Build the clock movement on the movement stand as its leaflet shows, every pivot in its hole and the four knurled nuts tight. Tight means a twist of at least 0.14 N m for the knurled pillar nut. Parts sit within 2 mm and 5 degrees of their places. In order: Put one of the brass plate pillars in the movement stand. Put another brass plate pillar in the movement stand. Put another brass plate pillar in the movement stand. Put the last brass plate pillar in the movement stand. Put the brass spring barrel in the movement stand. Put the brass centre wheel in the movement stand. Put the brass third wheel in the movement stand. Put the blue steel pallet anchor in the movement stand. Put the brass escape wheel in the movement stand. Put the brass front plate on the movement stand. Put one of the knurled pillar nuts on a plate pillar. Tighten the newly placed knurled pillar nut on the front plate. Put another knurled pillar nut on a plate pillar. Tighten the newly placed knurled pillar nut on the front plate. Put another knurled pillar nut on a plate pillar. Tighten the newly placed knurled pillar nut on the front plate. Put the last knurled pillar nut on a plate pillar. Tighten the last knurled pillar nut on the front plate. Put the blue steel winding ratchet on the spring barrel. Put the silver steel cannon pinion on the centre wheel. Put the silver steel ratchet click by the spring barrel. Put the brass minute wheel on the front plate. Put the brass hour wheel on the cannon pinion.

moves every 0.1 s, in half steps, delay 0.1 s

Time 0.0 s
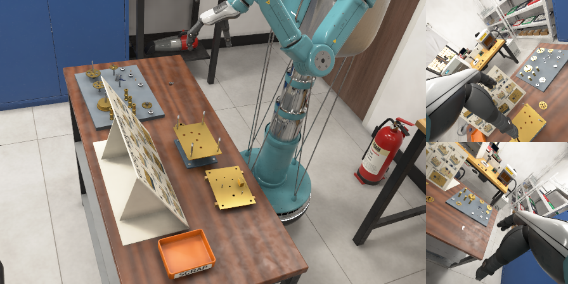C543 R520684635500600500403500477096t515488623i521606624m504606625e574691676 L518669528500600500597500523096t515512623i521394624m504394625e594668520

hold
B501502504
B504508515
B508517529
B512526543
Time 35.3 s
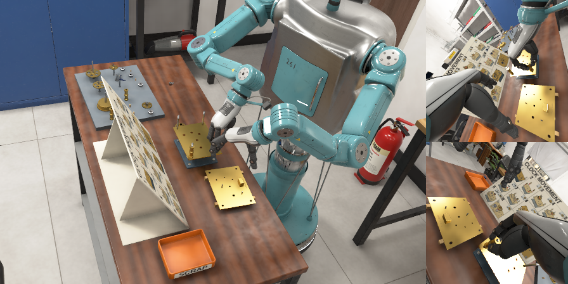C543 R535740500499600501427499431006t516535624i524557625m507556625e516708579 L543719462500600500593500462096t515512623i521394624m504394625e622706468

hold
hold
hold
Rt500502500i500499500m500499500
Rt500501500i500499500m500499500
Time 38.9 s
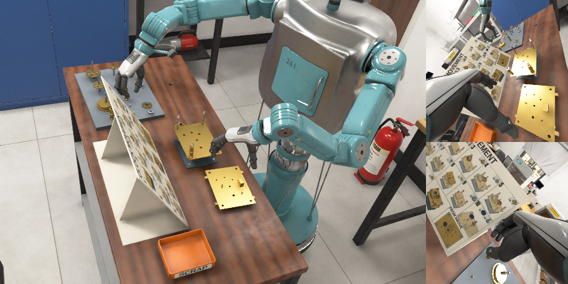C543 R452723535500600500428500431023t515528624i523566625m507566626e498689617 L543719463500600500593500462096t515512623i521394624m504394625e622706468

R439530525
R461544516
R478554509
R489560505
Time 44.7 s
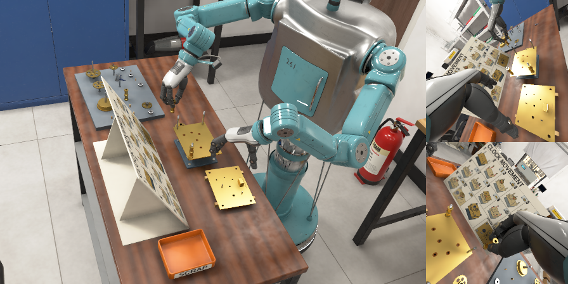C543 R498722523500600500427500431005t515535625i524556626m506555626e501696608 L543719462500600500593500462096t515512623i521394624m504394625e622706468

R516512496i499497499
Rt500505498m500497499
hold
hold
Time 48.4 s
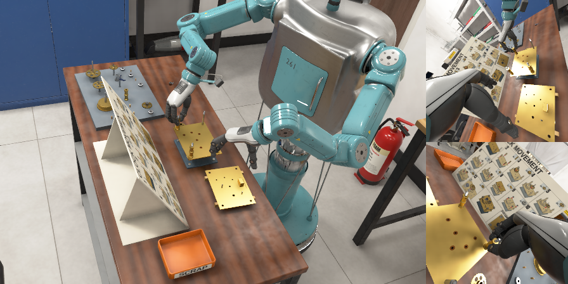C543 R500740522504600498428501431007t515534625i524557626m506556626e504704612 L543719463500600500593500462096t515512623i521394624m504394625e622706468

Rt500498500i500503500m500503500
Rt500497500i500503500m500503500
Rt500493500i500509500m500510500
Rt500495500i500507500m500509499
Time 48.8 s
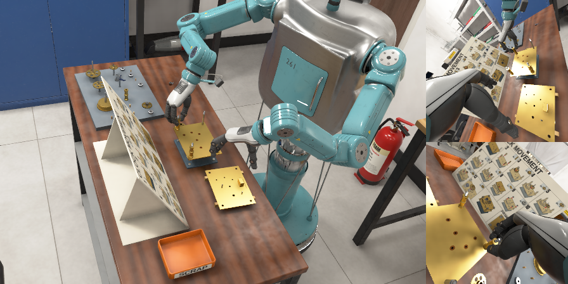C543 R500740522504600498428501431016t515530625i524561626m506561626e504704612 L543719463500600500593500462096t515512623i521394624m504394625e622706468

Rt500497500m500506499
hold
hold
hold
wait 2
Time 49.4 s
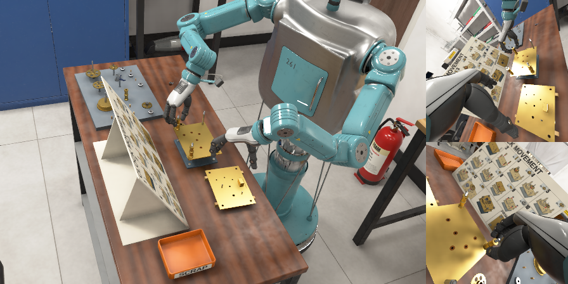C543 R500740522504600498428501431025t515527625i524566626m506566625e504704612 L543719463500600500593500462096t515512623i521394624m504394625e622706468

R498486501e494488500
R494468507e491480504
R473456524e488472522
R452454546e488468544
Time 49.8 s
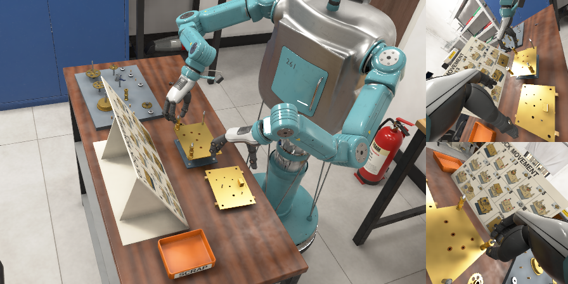C543 R496733526503600498428501431025t515527625i524566626m506566625e502701614 L543719462500600500593500462096t515512623i521394624m504394625e622706468

R434472561501500502500e492468564
R425496570
R422512573501502502500
R422518573
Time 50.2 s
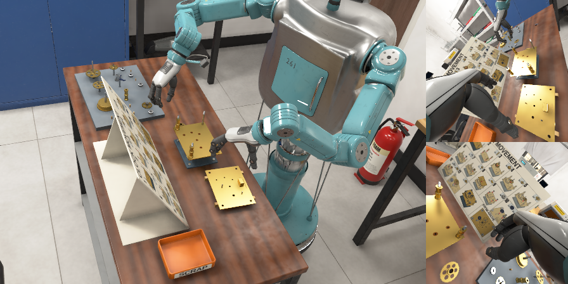C543 R480732540502600498427500431025t515527625i524566626m506566625e502695629 L543719463500600500593500462096t515512623i521394624m504394625e622706468

R422522573501500502500
R422524573
R423524570503500501500
R423524570
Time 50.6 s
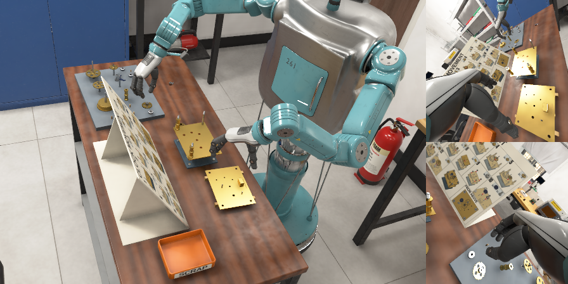C543 R464737555501600500427501431025t515527625i524566626m506566625e504691641 L543719463500600500593500462096t515512623i521394624m504394625e622706468

R425524570501500502500
R431524565502500504500
R452524546
R473522524
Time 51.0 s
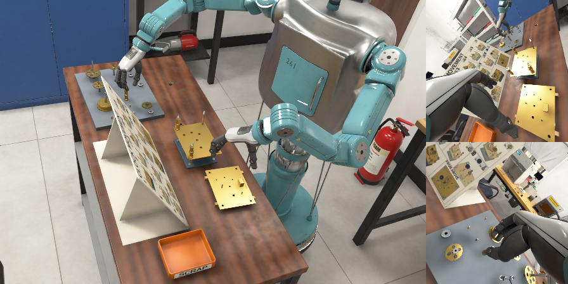C543 R452742566500600500428500431025t515527625i524566626m506566625e506689646 L543719463500600500593500462096t515512623i521394624m504394625e622706468

R489514511
hold
R500500500
hold
hold
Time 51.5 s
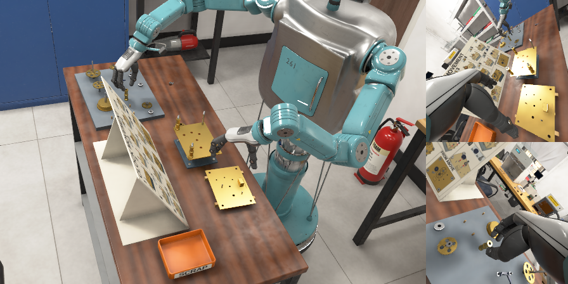C543 R450743568500600500427500431025t515527625i524566626m506566625e506690646 L543719462500600500593500462096t515512623i521394624m504394625e622706468

hold
hold
R501500497
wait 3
R501512502
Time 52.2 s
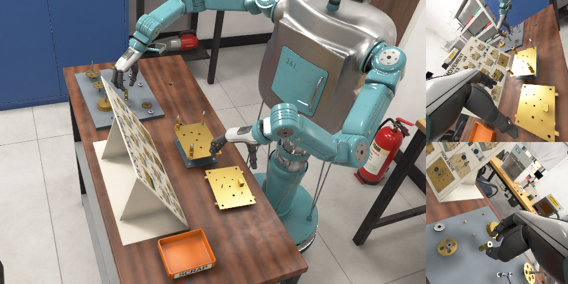C543 R450743567500600500427500431025t515527625i524566626m506566625e506690646 L543719463500600500593500462096t515512623i521394624m504394625e622706468

R501524502
R500530500
R500528500
R500518500
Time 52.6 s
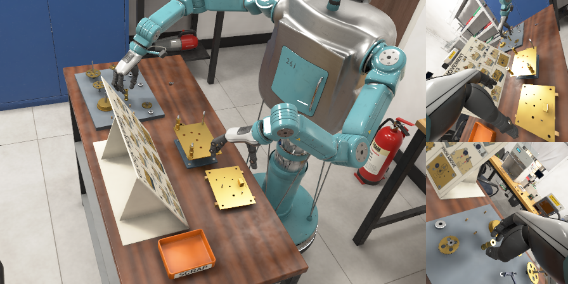C543 R450749567500600500428500431025t515527625i524566626m506566625e506692645 L543719463500600500593500462096t515512623i521394624m504394625e622706468

hold
hold
R500500500t500504500i500495500m500497500
Rt500506500i500493500m500495500
Rt500506500i500493500m500495500
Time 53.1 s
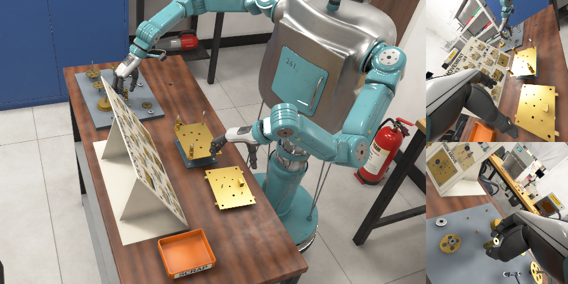C543 R450750568500600500427500431018t515530625i524562626m506564625e506692645 L543719463500600500593500462096t515512623i521394624m504394625e622706468

Rt500505500i500493500m500495500
Rt500505500i500493500m500495500
Rt500505500i499493499m500495500
Rt500503500i499494499m500495500
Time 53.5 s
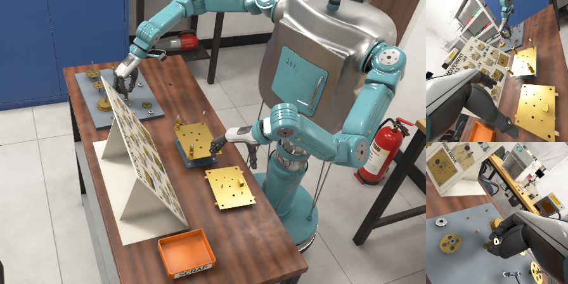C543 R450750568500600500427500431008t515535625i525556626m506559626e506692645 L543719463500600500593500462096t515512623i521394624m504394625e622706468

Rt500504499i499497499m500499499
Rt501508497i499496498m500498498
Rt501509497
Rt501509497i499494498m500496498
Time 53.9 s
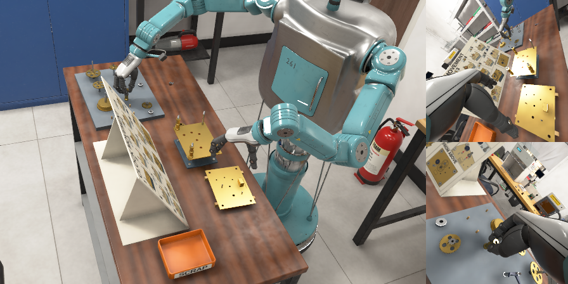C543 R450750568500600500427500431006t515535625i524554626m506558625e506692645 L543719463500600500593500462096t515512623i521394624m504394625e622706468

hold
hold
R500492500
R500484500
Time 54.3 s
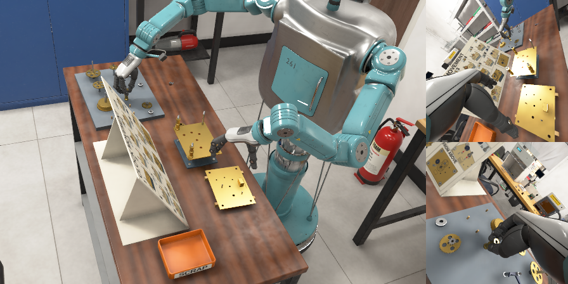C543 R450750568500600500427500431005t515536624i525554626m507558625e506692645 L543719463500600500593500462096t515512623i521394624m504394625e622706468

R500478500e498484505
R500480500
R500488500
hold
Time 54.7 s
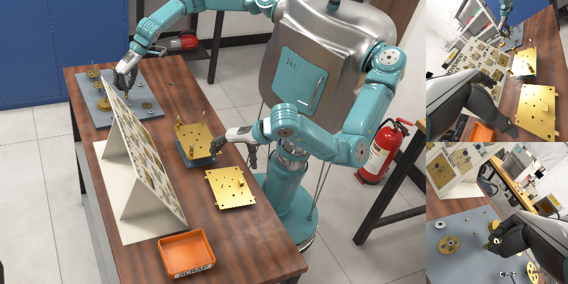C543 R450746568500600500427500431005t515536624i525553626m507558625e506689646 L543719463500600500593500462096t515512623i521394624m504394625e622706468

hold
R510490494
R525482488
R550476475
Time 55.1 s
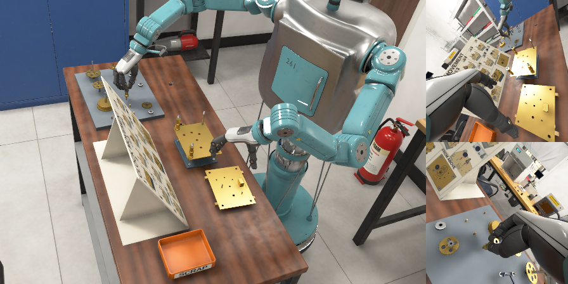C543 R453744566500600500428500431005t515536624i525553626m507558625e506689646 L543719463500600500593500462096t515512623i521394624m504394625e622706468

R573474462
R585472454
R591470452
R591470452
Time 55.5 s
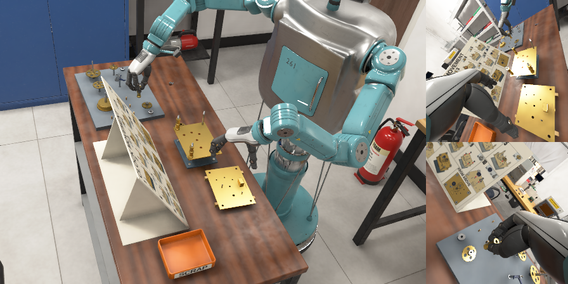C543 R467739559500600500427500431005t515536624i525553626m507558625e505689646 L543719463500600500593500462096t515512623i521394624m504394625e622706468

R591470452
R591470452
R591470452
R591470452e486518439
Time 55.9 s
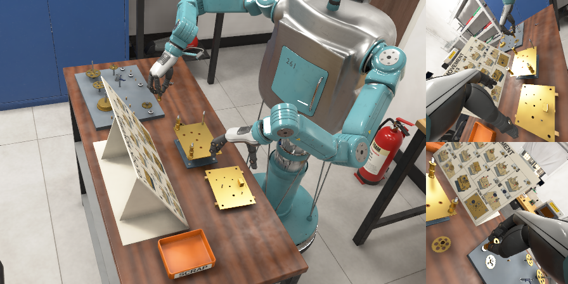C543 R487732549500600500427500431005t515536624i525553626m507558625e503694637 L543719463500600500593500462096t515512623i521394624m504394625e622706468

R592470451e485518431
R592470451
R591472452
R585474454t502508498m499495499
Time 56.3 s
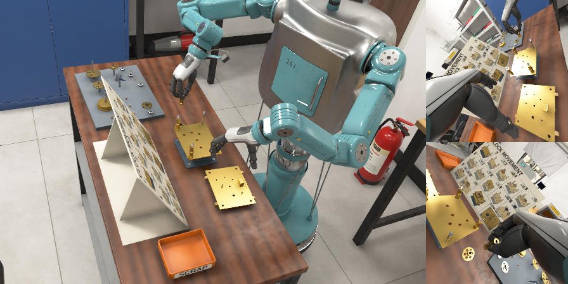C543 R509725538500600500427500431005t515536624i525553626m507558625e501698620 L543719463500600500593500462096t515512623i521394624m504394625e622706468

R577478460
R555492471
R534504482
R516506491
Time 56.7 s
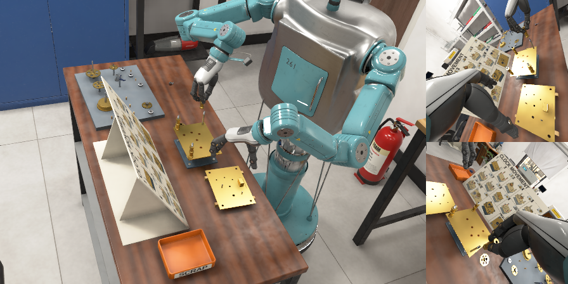C543 R521723531500600500427500431004t516536625i525553626m506557626e503701606 L543719462500600500593500462096t515512623i521394624m504394625e622706468

hold
hold
hold
R498504501
R496508502
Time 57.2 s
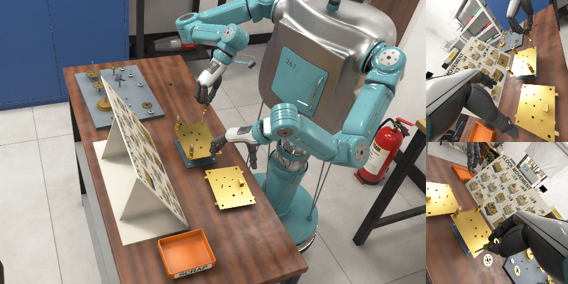C543 R522723531500600500427500431004t516536625i525553626m506557626e503701606 L543719463500600500593500462096t515512623i521394624m504394625e622706468

hold
hold
hold
R500506500
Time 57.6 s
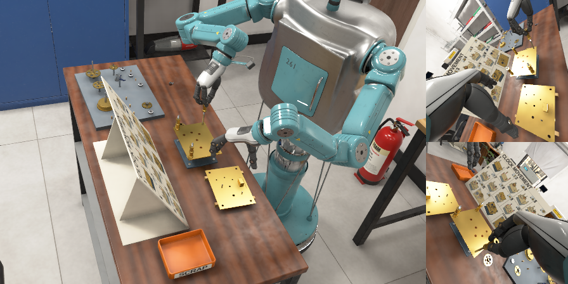C543 R521724531500600500427500431004t516536625i525553626m506557626e503701607 L543719462500600500593500462096t515512623i521394624m504394625e622706468

R500510500
R502512499499500503500
R502510499498500505500
R502506499
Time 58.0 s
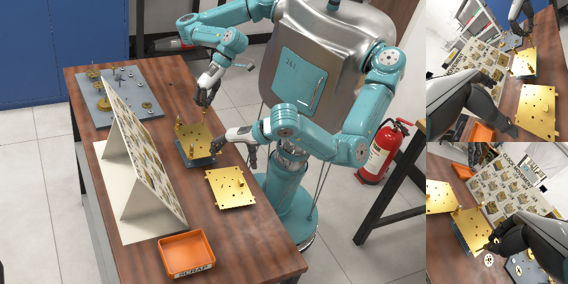C543 R522727531498600500427499431004t516536625i525553626m506557626e503702607 L543719463500600500593500462096t515512623i521394624m504394625e622706468

hold
hold
R501516502
R501532502501500502500
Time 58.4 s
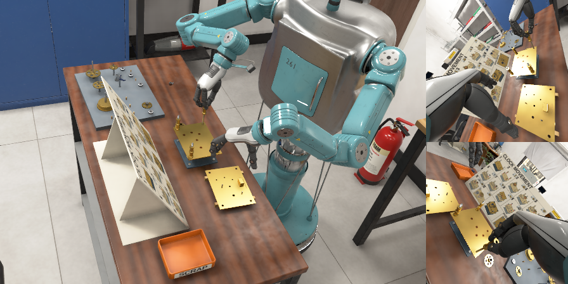C543 R522728531498600499428498431004t516536625i525553626m506557626e504703608 L543719462500600500593500462096t515512623i521394624m504394625e622706468

R500548500e505514513
R500552500e506514515
R500546500
R500532500t500508498i499496499m500495498
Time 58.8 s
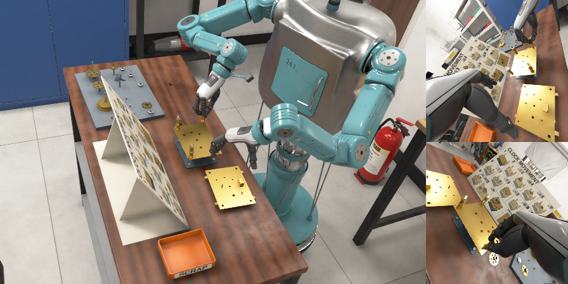C543 R522739531497600500427498431004t516536625i525553626m506557626e505706610 L543719463500600500593500462096t515512623i521394624m504394625e622706468

R500516500
hold
hold
Rt500506498i499497499m500496498
Rt500502500i500499500m500499500
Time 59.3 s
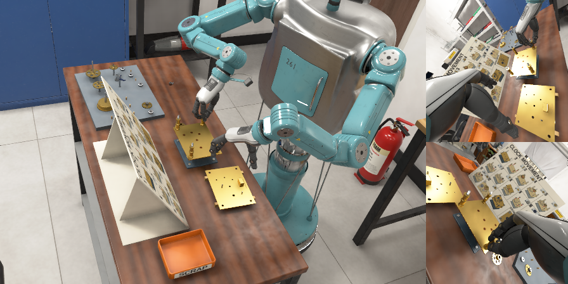C543 R522740531497600500427498431004t516536625i525553626m506557626e506707611 L543719463500600500593500462096t515512623i521394624m504394625e622706468

Rt500499500i500501500m500501500
Rt500499500i500501500
Rt500498500i500502500m500502500
Rt500498500i500503500m500503500
